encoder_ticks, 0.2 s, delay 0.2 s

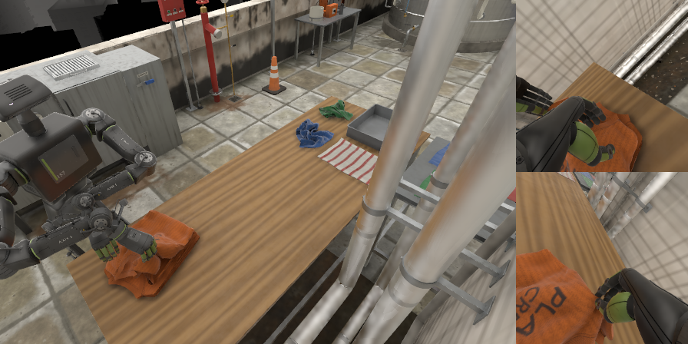R joints 77 38 -79 95 57 -68 42, 566 -127 178, -5 -3 -100, 95 30 -5, 0, tips 18 48 121, 23 60 126, 4 53 124, -13 51 122, -28 52 109. L joints 66 -4 -86 98 33 -84 68, 382 -183 134, 0 -1 -100, -85 52 0, 46, tips 15 -16 124, 21 -77 126, 4 -77 125, -13 -77 122, -28 -80 109. Torso joints 460. Base. Camera 1216 -457 1113, -33 65 -68, 91 42 -4
2928,2476,1146,3130,2700,1275,2531,0,18,48,121,23,60,126,4,53,124,-13,51,122,-28,52,109,2804,2003,1069,3167,2422,1097,2819,46,15,-16,124,21,-77,126,4,-77,125,-13,-77,122,-28,-80,109,460,0,0,2048

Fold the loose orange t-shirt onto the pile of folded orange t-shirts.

2938,2465,1150,3125,2707,1263,2532,0,19,68,110,20,40,118,5,48,122,-13,51,121,-28,52,109,2827,2007,1059,3177,2443,1098,2836,50,15,-14,124,21,-79,126,4,-79,125,-13,-80,122,-28,-82,109,460,0,0,2048
